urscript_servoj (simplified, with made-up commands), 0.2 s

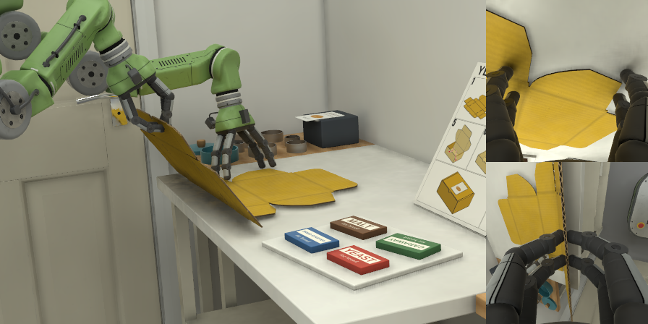R joints -43 -53 67 108 117 127 -9, 353 -48 185, 45 0 -89, -89 0 -45, 0, tips 18 -8 145, 18 6 143, -18 7 144, -18 -7 145. L joints 1 11 33 50 158 109 -10, 587 150 19, 9 -22 -97, 90 43 -1, 126, tips 18 74 146, 18 -75 146, -18 -74 147, -18 74 147. Torso joints 797. Base. Camera 10 -1593 467, 30 92 -23, 94 -33 -7
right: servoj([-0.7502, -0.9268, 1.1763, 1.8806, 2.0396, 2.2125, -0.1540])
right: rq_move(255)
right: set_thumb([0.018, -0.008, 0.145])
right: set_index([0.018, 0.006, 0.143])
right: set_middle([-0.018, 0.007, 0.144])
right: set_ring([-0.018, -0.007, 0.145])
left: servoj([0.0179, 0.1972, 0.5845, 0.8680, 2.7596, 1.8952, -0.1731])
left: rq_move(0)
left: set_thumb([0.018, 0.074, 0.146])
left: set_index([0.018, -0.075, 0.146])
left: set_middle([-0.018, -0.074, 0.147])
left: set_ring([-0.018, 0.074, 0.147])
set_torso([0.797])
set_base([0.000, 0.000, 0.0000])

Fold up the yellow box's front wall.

right: servoj([-0.5711, -0.7819, 1.3768, 1.5817, 2.0472, 2.3848, -0.4132])
right: set_thumb([0.018, 0.003, 0.140])
right: set_index([0.018, -0.004, 0.139])
right: set_middle([-0.018, -0.007, 0.138])
right: set_ring([-0.018, 0.008, 0.137])
left: servoj([0.0171, 0.1867, 0.5825, 0.8782, 2.7643, 1.8779, -0.1683])
left: rq_move(18)
left: set_thumb([0.018, 0.074, 0.147])
left: set_index([0.018, -0.070, 0.148])
